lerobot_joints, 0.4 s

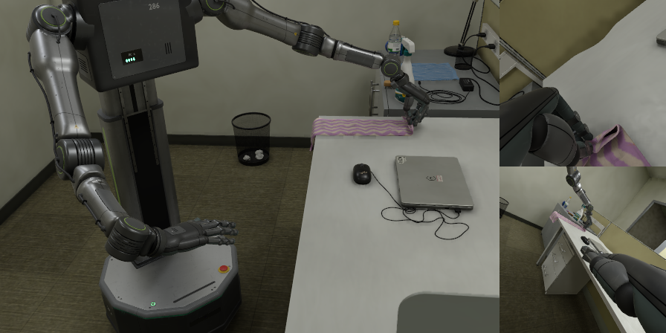R joints 47 17 39 71 -95 -99, 707 -188 831, -4 29 -96, -13 95 30, 32, tips 66 123 89, 31 166 121, 5 179 124, -20 166 123, -44 137 112. L joints 9 61 40 61 -41 5, 458 924 783, -4 -4 -100, -71 -70 6, 0, tips 17 -44 148, 25 -60 150, 5 -60 149, -15 -58 145, -33 -60 130. Torso joints 789. Camera 1621 -595 1639, -74 47 -49, 57 82 -6
{"right_j1.pos": 47.1, "right_j2.pos": 17.1, "right_j3.pos": 39.2, "right_j4.pos": 70.8, "right_j5.pos": -94.9, "right_j6.pos": -98.6, "right_grip.pos": 28, "right_thumb_x.pos": 65.9, "right_thumb_y.pos": 123.4, "right_thumb_z.pos": 88.9, "right_index_x.pos": 31.0, "right_index_y.pos": 166.1, "right_index_z.pos": 120.7, "right_middle_x.pos": 5.3, "right_middle_y.pos": 179.3, "right_middle_z.pos": 124.5, "right_ring_x.pos": -20.1, "right_ring_y.pos": 165.8, "right_ring_z.pos": 122.5, "right_little_x.pos": -43.6, "right_little_y.pos": 137.1, "right_little_z.pos": 111.8, "left_j1.pos": 9.3, "left_j2.pos": 61.0, "left_j3.pos": 40.2, "left_j4.pos": 61.2, "left_j5.pos": -40.7, "left_j6.pos": 4.8, "left_grip.pos": 0, "left_thumb_x.pos": 17.1, "left_thumb_y.pos": -44.2, "left_thumb_z.pos": 148.4, "left_index_x.pos": 24.7, "left_index_y.pos": -60.3, "left_index_z.pos": 149.6, "left_middle_x.pos": 5.2, "left_middle_y.pos": -59.6, "left_middle_z.pos": 148.9, "left_ring_x.pos": -14.6, "left_ring_y.pos": -57.8, "left_ring_z.pos": 144.5, "left_little_x.pos": -33.1, "left_little_y.pos": -59.8, "left_little_z.pos": 129.5, "t1.pos": 789.1}

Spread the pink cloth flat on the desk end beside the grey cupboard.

{"right_j1.pos": 47.1, "right_j2.pos": 17.1, "right_j3.pos": 39.2, "right_j4.pos": 70.8, "right_j5.pos": -94.9, "right_j6.pos": -98.6, "right_grip.pos": 28, "right_thumb_x.pos": 66.2, "right_thumb_y.pos": 123.4, "right_thumb_z.pos": 88.8, "right_index_x.pos": 31.0, "right_index_y.pos": 166.7, "right_index_z.pos": 120.3, "right_middle_x.pos": 5.3, "right_middle_y.pos": 179.2, "right_middle_z.pos": 124.6, "right_ring_x.pos": -19.8, "right_ring_y.pos": 165.9, "right_ring_z.pos": 122.4, "right_little_x.pos": -43.6, "right_little_y.pos": 137.8, "right_little_z.pos": 111.1, "left_j1.pos": 7.8, "left_j2.pos": 60.3, "left_j3.pos": 41.4, "left_j4.pos": 59.8, "left_j5.pos": -35.4, "left_j6.pos": 7.1, "left_grip.pos": 38, "left_thumb_x.pos": 17.9, "left_thumb_y.pos": -23.0, "left_thumb_z.pos": 147.8, "left_index_x.pos": 24.9, "left_index_y.pos": -85.0, "left_index_z.pos": 149.8, "left_middle_x.pos": 5.2, "left_middle_y.pos": -83.9, "left_middle_z.pos": 149.8, "left_ring_x.pos": -14.4, "left_ring_y.pos": -83.8, "left_ring_z.pos": 144.9, "left_little_x.pos": -33.2, "left_little_y.pos": -86.2, "left_little_z.pos": 130.6, "t1.pos": 789.1}
